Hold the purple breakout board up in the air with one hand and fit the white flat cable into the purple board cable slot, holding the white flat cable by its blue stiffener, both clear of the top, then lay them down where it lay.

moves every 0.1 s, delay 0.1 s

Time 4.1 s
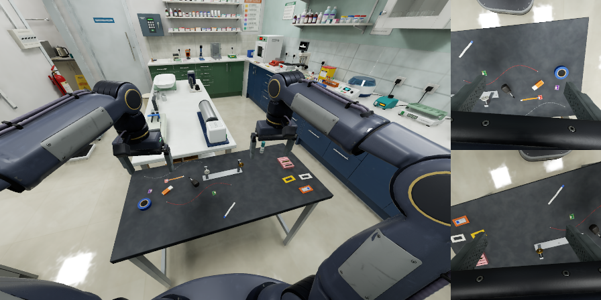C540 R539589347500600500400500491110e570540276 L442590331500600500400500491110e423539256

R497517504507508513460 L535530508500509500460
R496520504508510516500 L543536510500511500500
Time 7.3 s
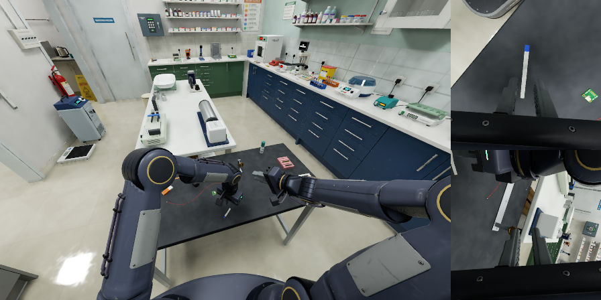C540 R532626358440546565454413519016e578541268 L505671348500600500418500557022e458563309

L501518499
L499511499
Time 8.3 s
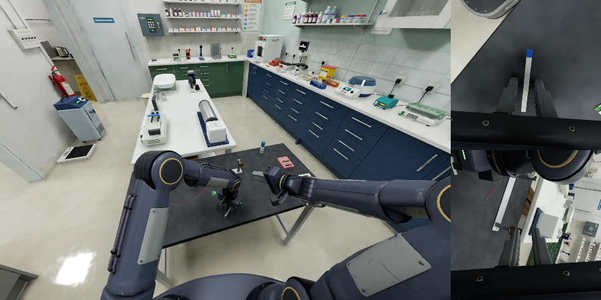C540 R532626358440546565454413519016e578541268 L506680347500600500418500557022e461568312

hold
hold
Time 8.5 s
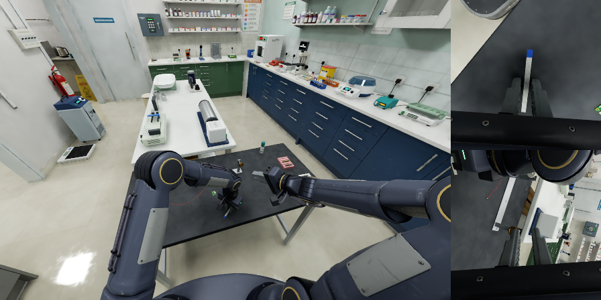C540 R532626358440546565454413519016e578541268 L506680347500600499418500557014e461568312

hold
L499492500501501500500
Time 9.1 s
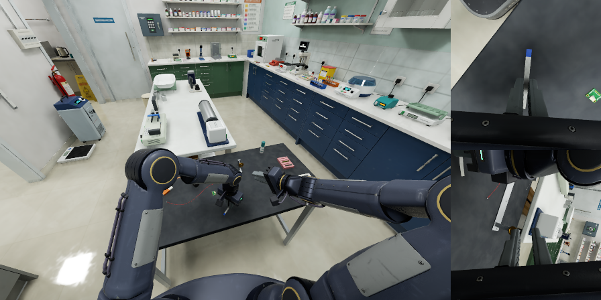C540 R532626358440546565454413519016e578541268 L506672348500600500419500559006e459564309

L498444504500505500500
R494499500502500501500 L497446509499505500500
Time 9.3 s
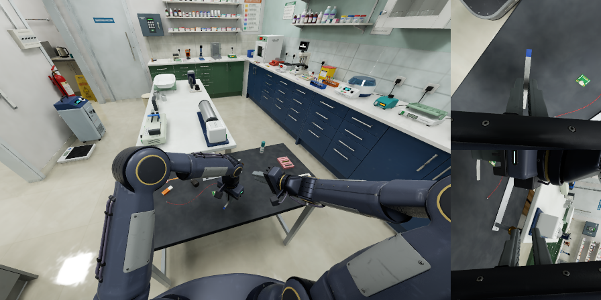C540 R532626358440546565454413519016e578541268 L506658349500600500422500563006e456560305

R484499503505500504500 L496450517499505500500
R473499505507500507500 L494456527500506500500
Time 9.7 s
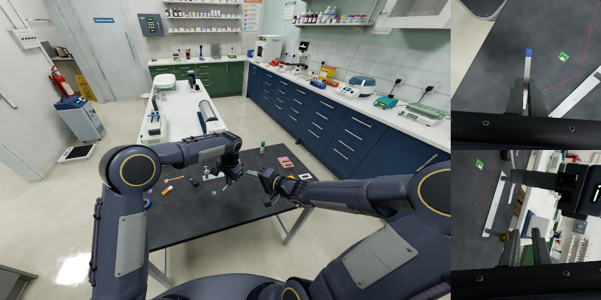C540 R524626360437536569461409512016e578542274 L504637358500600500428500569006e452556302

R458499509513500511500 L491474539500504500500
R461498509513501511500 L492479533501504500500
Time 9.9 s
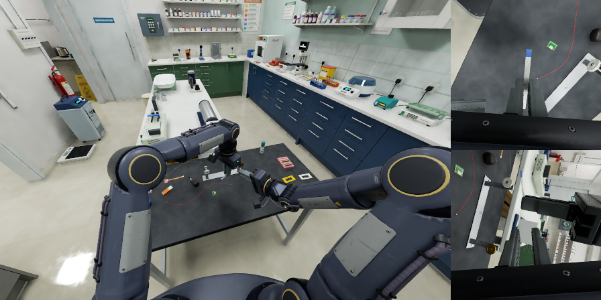C540 R515626362434524571469405503016e576544283 L502630367500600499430501572006e453559305

R465498507511501510500 L494485523501503500500
R471498504509500508500 L497490514
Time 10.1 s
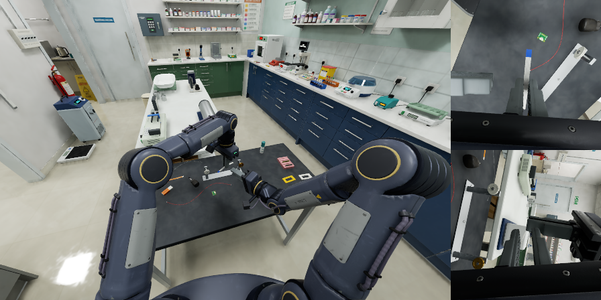C540 R507626364433512574476403495016e573548294 L500626373500600500432500574006e455563308

R478498503507500506500
R486499501505500504500 L499499500
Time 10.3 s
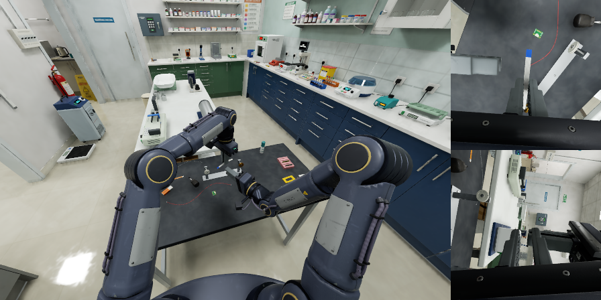C540 R502626365433506574480402490016e570552302 L500625376500600500433500574006e457565310

R493499500 L499499499
hold
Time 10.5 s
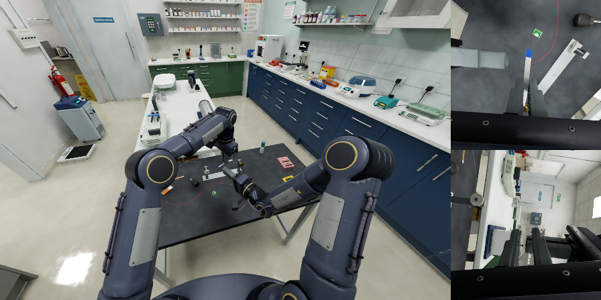C540 R499626365433501574484402486016e568554306 L500625376500600500433500574006e457565310

R499499499
hold
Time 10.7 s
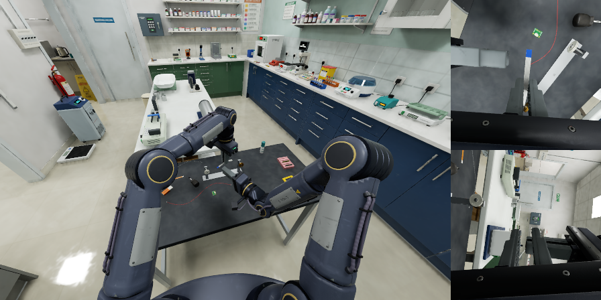C540 R498626366433500574484402486016e568555306 L500625376500600500433500574006e457565310

R498499501499500501500
R496498504498500503500
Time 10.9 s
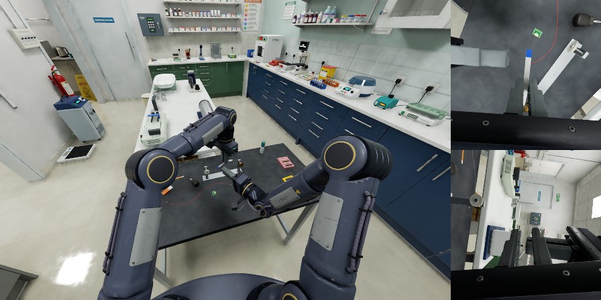C540 R498626366433500574484402486016e568555307 L500625376500600500433500574006e457565310

R492498507497500504500
R489499510496500504500
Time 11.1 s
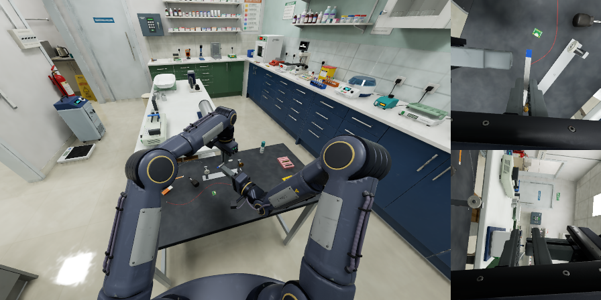C540 R497625367433500574487402488016e567555307 L500625376500600500433500574006e457565310

R489499511497500504500
R492499508
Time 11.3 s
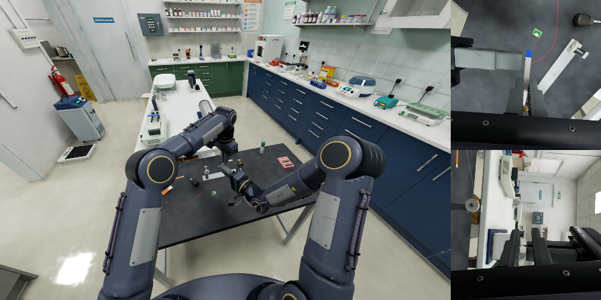C540 R495625369433500574489401490016e566556308 L500625376500600500433500574006e457565310

R495499504
hold
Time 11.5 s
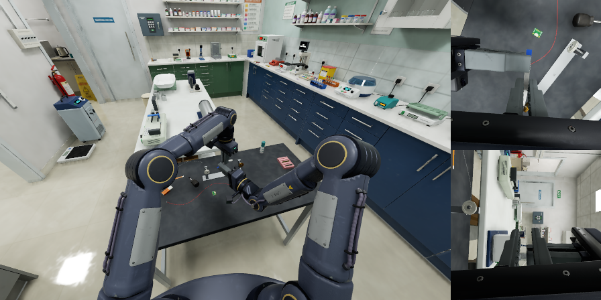C540 R493625371433499574491401491016e566557309 L500625376500600500433500574006e457565310

hold
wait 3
R501500499
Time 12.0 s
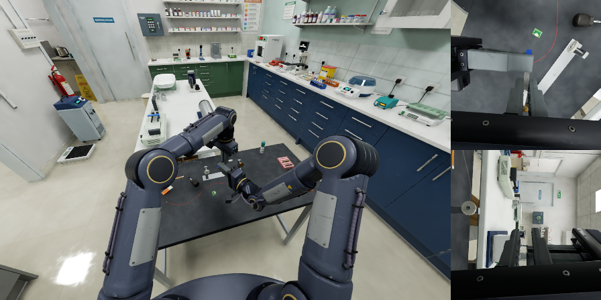C540 R493625372433499574491401491016e565557310 L500625376500600500433500574006e457565310

hold
hold
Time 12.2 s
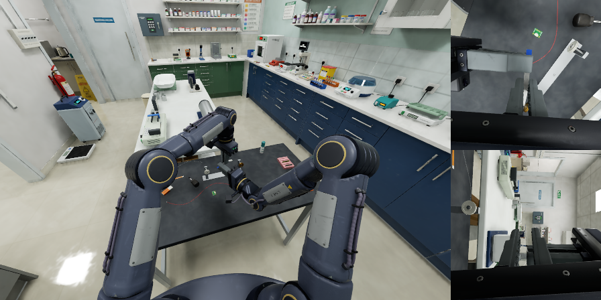C540 R493625372433499574491401491016e565557310 L500625376500600500433500574006e457565310

hold
R499499498500500500484
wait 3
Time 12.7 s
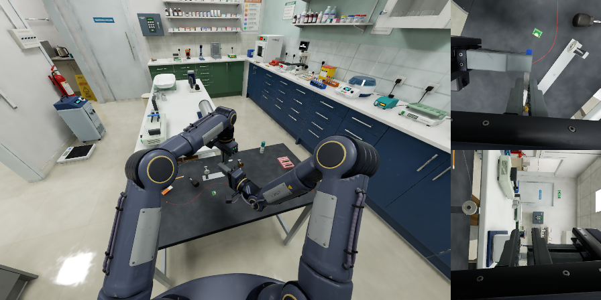C540 R493625372433499574491401491016e565557310 L500625376500600500433500574006e457565310

hold
hold
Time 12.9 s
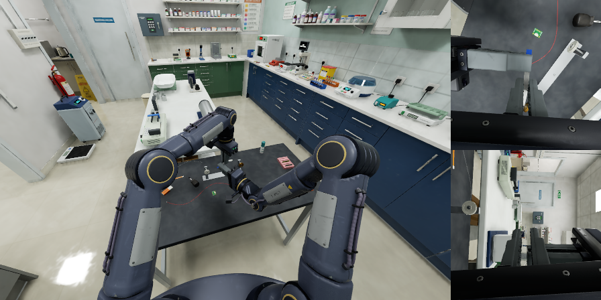C540 R493625372433499574491401491012e565557310 L500625376500600500433500574006e457565310

hold
hold
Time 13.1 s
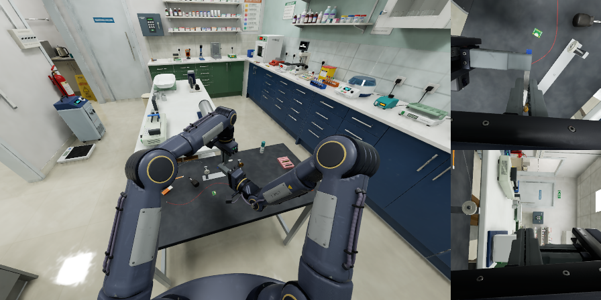C540 R493625372433499574491401491000e565557310 L500625376500600500433500574006e457565310

R500499499500500500512
hold
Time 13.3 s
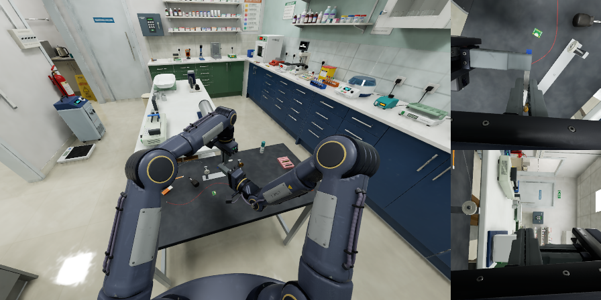C540 R493625372433499574491401491000e565557310 L500625376500600500433500574006e457565310

hold
hold
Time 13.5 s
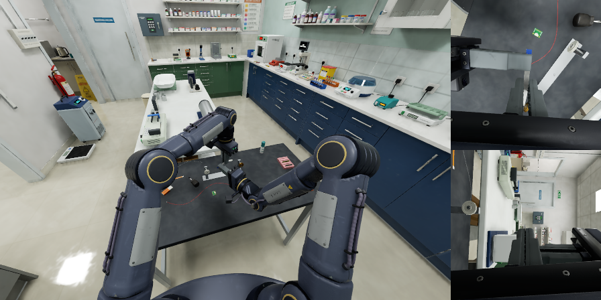C540 R493625372433499574491401491004e565557309 L500625376500600500433500574006e457565310

hold
hold
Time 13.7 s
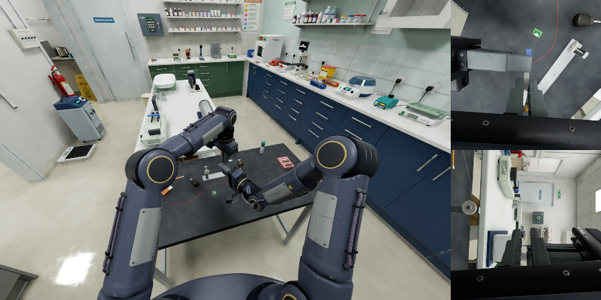C540 R493625372433500574491401491012e565557309 L500625376500600500433500574006e457565310

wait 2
R499500499500500500488
hold
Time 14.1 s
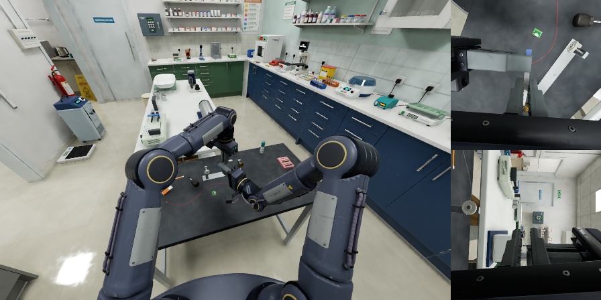C540 R493625372433499574491401491012e565557309 L500625376500600500433500574006e457565310

hold
hold
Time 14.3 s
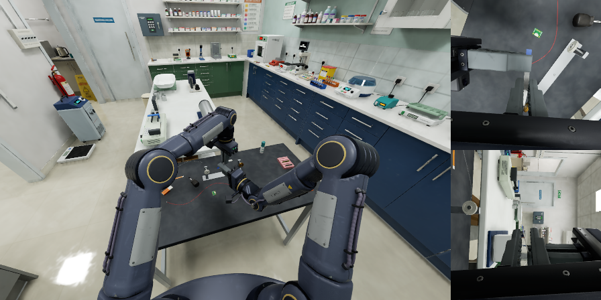C540 R493625372433500574491401491012e565557310 L500625376500600500433500574006e457565310

hold
hold
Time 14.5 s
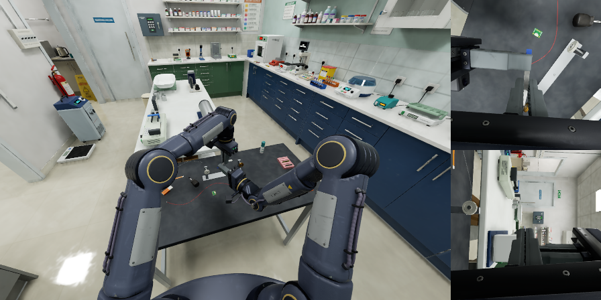C540 R493625372433500574491401491000e565557310 L500625376500600500433500574006e457565310

hold
hold
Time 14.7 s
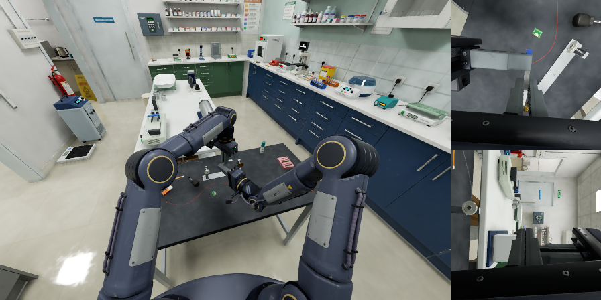C540 R493625372433500574491401491000e565557310 L500625376500600500433500574006e457565310

L499499499500500500510
hold
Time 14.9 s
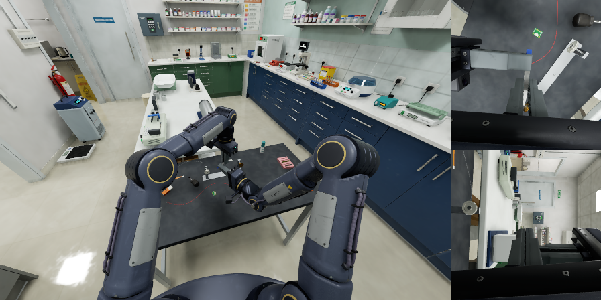C540 R493625372433500574491401491000e565557310 L500625376500600500433500574006e457565310

hold
hold
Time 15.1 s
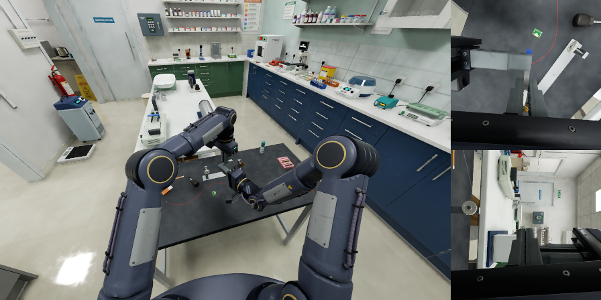C540 R493625372433500574491401491000e565557310 L500625376500600500433500574010e457565310

L500500498
hold
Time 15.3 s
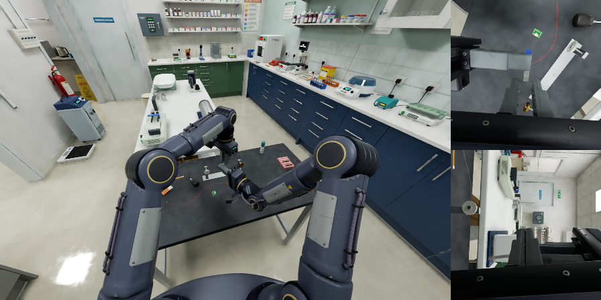C540 R493625372433500574491401491000e565557310 L500625376500600500433500574016e457565310

L498493498500501500500
L495482498
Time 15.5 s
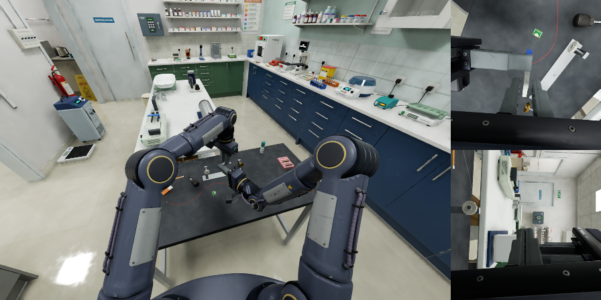C540 R493625372433500574491401491000e565557310 L500625376500600500433500574016e457565310

L483479494500503500500
R499499499499500500500 L465487488500506500500
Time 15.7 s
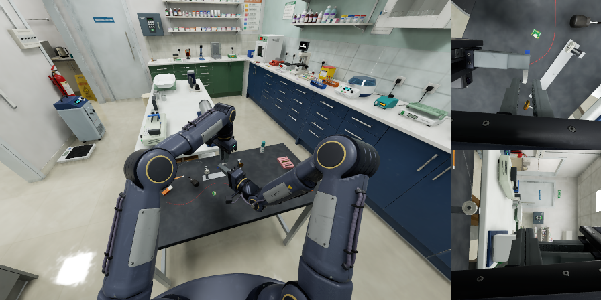C540 R493625372433500574491401491000e565557310 L499620376500600500434500575016e457565309

R499499499499500501500 L451495484500507500522e457481483
R499499499499500501500 L447498482500507500500
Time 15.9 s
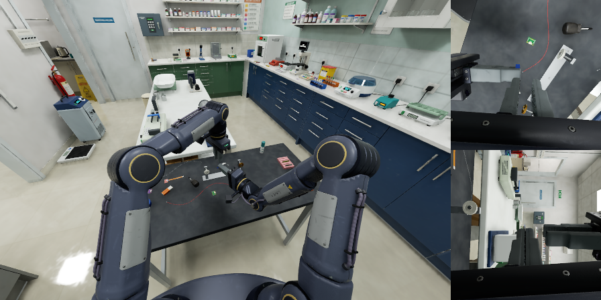C540 R493625372433500574491401492000e565557309 L489618373500600500438500578016e451561307

R499500499499500501500 L448499482500507500500
L447499482500507500500
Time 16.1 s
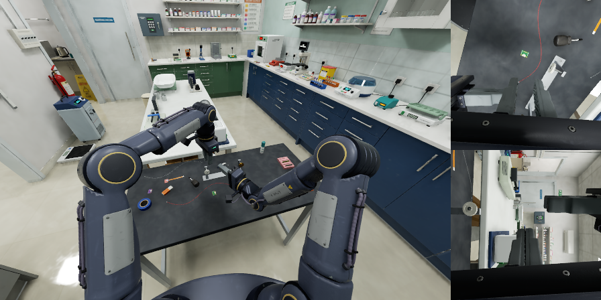C540 R493626372433500574492401493000e566557310 L482618370500600500441500580021e442557302

R500500498499500501500 L447501485500507500500
L447504491500507500500
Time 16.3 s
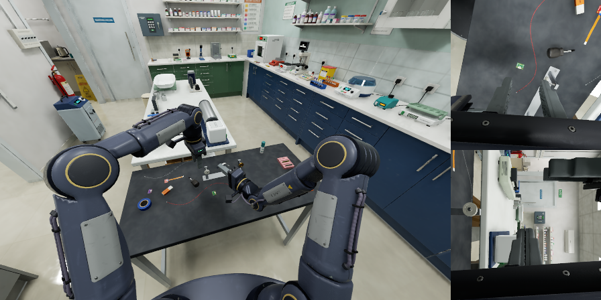C540 R493626372433500574493400494000e566557310 L467618366500600500446500584038e434553297

R500500499499500501500 L447508497499507500500
L448511504499507500500
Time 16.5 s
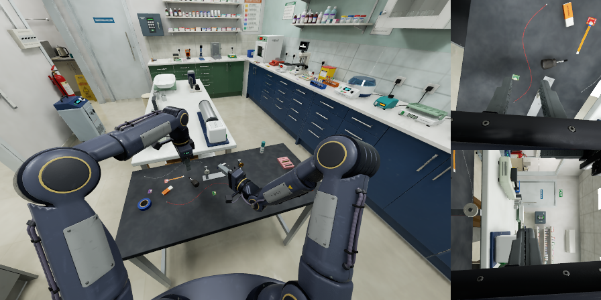C540 R493626372433500574494400494000e566557310 L456620365501600500451500587038e428552293

R499500499499500501500 L449513507500507501500
R500500499 L447514508500507501500
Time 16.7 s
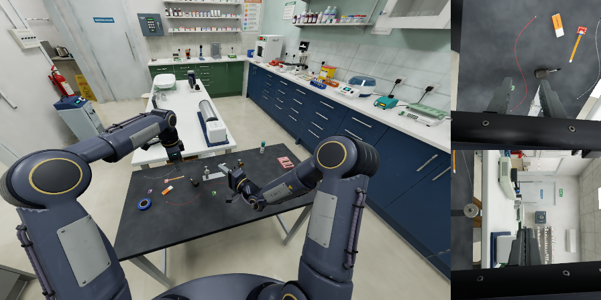C540 R493626372433500574494400495000e566557310 L444622366501600500455501590038e423553292

R500500499500500501500 L449514508500507500500
R500500499499500501500 L448515508500507500500
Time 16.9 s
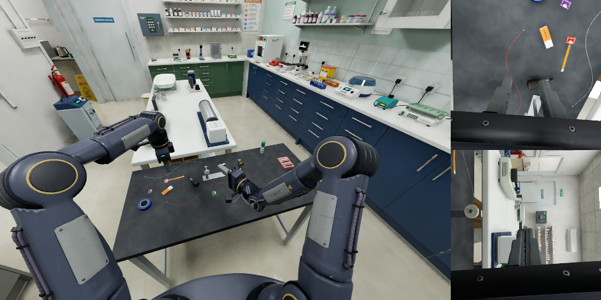C540 R493626372433500574495400496000e566557310 L433625368500600499460501592038e419554292

R500500499499500501500 L448514508501507500500
R500499498 L449513508501507501500
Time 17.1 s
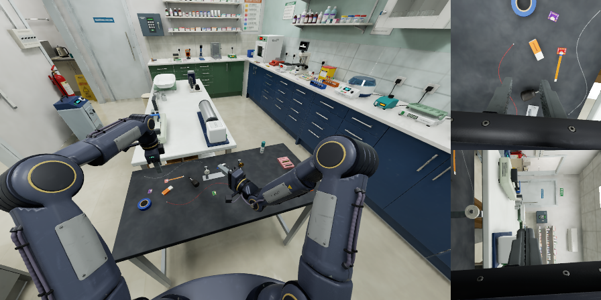C540 R493626372433500574496400497000e566557310 L422629370501600499465501594038e416557293

R500499498499500501500 L449514508500508501500
L450514508500507500500
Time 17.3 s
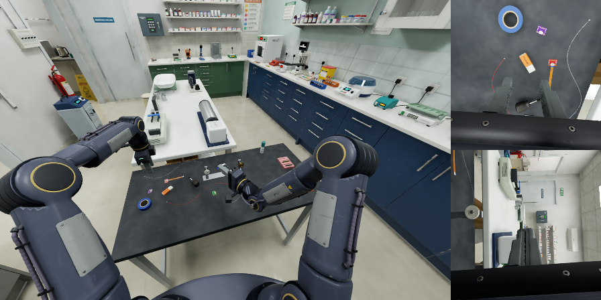C540 R493626371433500574496400497000e566557310 L411632372500600500471500596038e412560294

R500500499499500501500 L457521507500507500500
L469534504501507500500
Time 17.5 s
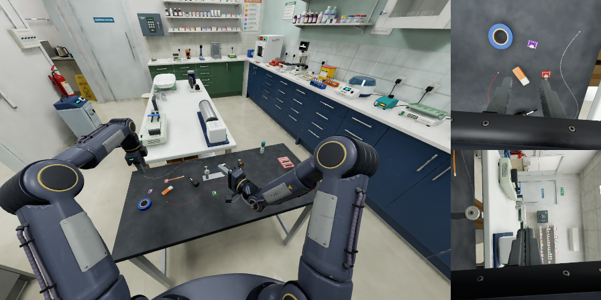C540 R493626371433501574497400498000e566557310 L400635374501600499476501597038e409564296

R501500499500500501500 L483545502501507501500
R501499499499500502500 L493551500500507501500
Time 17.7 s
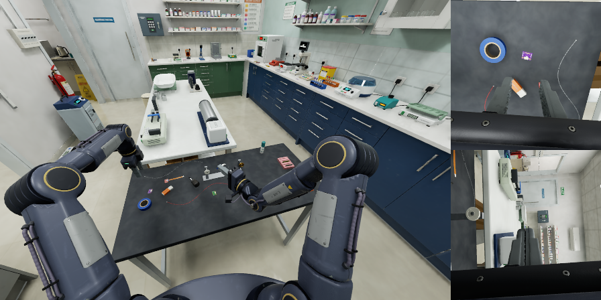C540 R493626371433501574497400498000e566558310 L394644375501600500481500598038e406569298

L500550500500506500500
R501500499 L501548498500505500500
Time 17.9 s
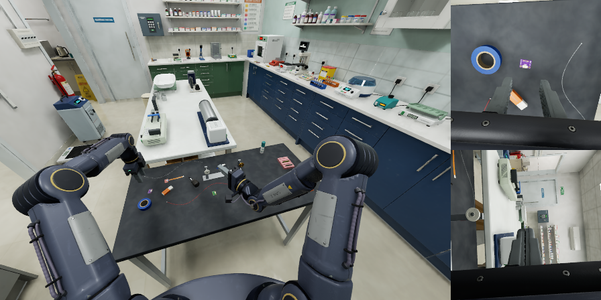C540 R493626371433500574499400499000e566558310 L393655375500600499486501599038e404573300

L501538499501504501500e492518507
R501500499500500501500 L501528499501503501500e494515505
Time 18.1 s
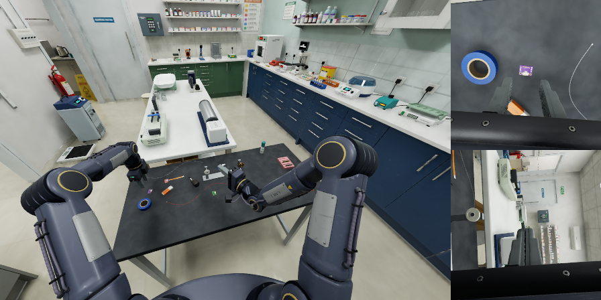C540 R493627371433500574499400499000e567558310 L393665375500600499490501599038e402577302

L501517499e497510504
L500507499e499505503
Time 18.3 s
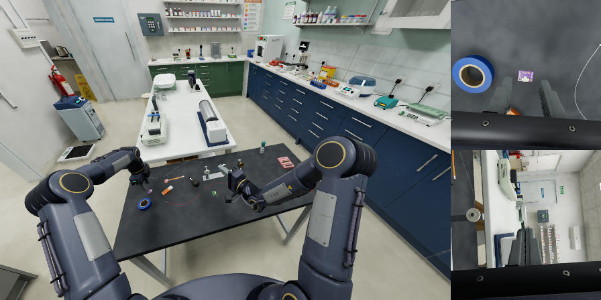C540 R493627371433500574500400499000e567558311 L394671375500600500492500600038e401580303

R500499499 Le500502502
hold
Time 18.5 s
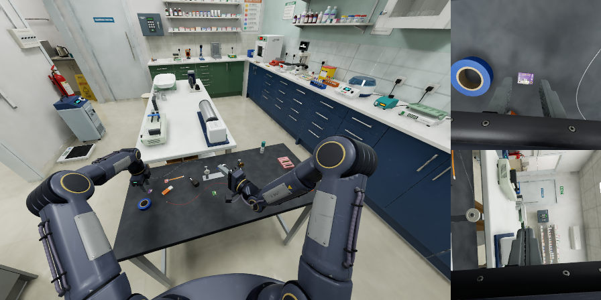C540 R493627371433500574500400499000e567558311 L393672375500600500492500600038e400581303

hold
L501498499
L501499499
L500503499
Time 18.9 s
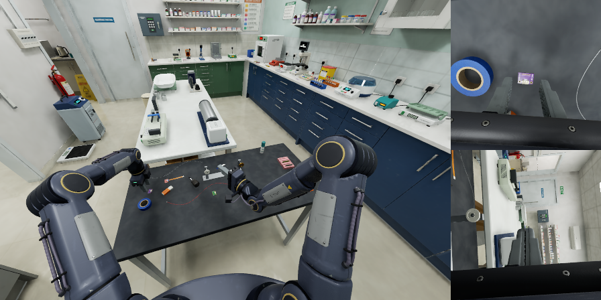C540 R493627371433500574500400499000e567558311 L393672375500600500492500600038e400581303

L500508499
L500514499
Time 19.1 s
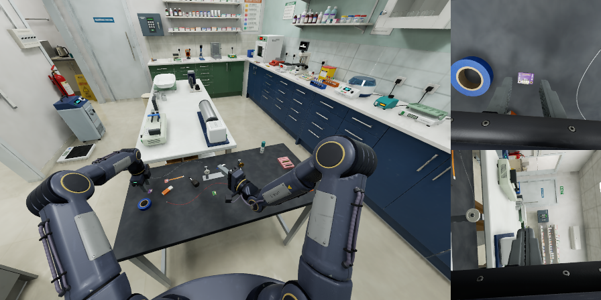C540 R493627371433500574500400499000e566558311 L393672375500600500492500600038e400581304

L500516499500500499500
L500514499
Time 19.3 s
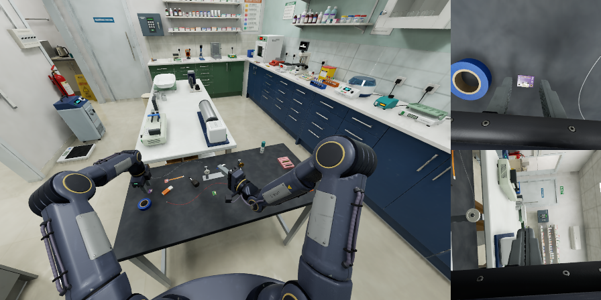C540 R493627371433500574500400499000e566558311 L393675375500600500492500600038e400582304

L500509499
L500505499
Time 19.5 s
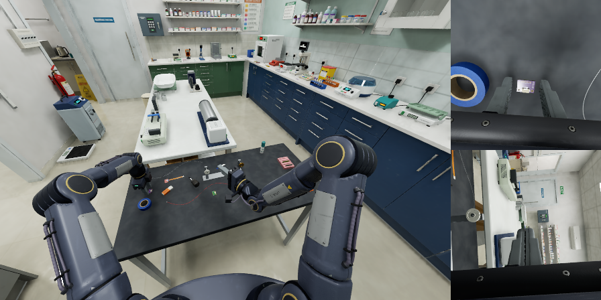C540 R493627371433500574500400499000e567558311 L393679375501600500492500600038e400585305

hold
L501500499
